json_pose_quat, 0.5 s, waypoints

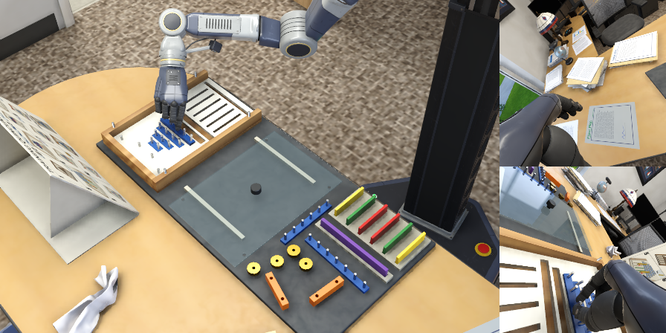R 389 -533 52, 25 1 -97, 74 64 20, 0, tips 15 38 124, 16 55 125, 7 45 64, -10 42 57, -21 41 52. L 371 333 413, 0 0 -100, -100 0 0, 96, tips 15 12 123, 21 -106 124, 4 -106 125, -13 -107 122, -28 -104 102. Base. Camera 1179 297 1189, -52 -40 -76, -58 82 -4
{"right": {"position": [0.389, -0.533, 0.052], "rotation": [0.110, 0.420, 0.899, 0.058], "gripper": 0.000, "thumb": [0.015, 0.038, 0.124], "index": [0.016, 0.055, 0.125], "middle": [0.007, 0.045, 0.064], "ring": [-0.010, 0.042, 0.057], "little": [-0.021, 0.041, 0.052]}, "left": {"position": [0.371, 0.333, 0.413], "rotation": [0.002, 0.707, -0.707, -0.001], "gripper": 0.096, "thumb": [0.015, 0.012, 0.123], "index": [0.021, -0.106, 0.124], "middle": [0.004, -0.106, 0.125], "ring": [-0.013, -0.107, 0.122], "little": [-0.028, -0.104, 0.102]}, "base": [0.000, 0.000, 0.000]}

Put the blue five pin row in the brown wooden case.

{"right": {"position": [0.394, -0.534, 0.049], "rotation": [-0.001, 0.427, 0.904, 0.029], "thumb": [0.016, 0.045, 0.122], "index": [0.017, 0.049, 0.123], "ring": [-0.010, 0.041, 0.058], "little": [-0.021, 0.041, 0.053]}, "left": {"rotation": [0.003, 0.707, -0.707, 0.000]}}
